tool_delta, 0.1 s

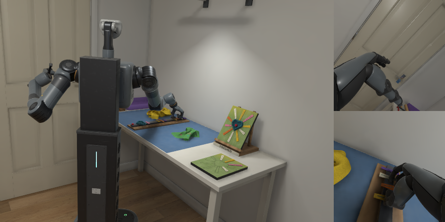R 133 657 2172, -8 99 14, 93 2 37, 11, tips 17 27 107, 26 65 109, 6 44 75, -13 40 66. L -727 302 1856, 42 12 90, 89 11 -44, 96, tips 17 13 122, 29 -106 123, 6 -107 125, -18 -107 121. Camera 683, 2 27 96, 100 -8 0

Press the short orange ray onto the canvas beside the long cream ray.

R499500502500500500494t500504501i499495500m500500500r500500501 L500500501500500500500
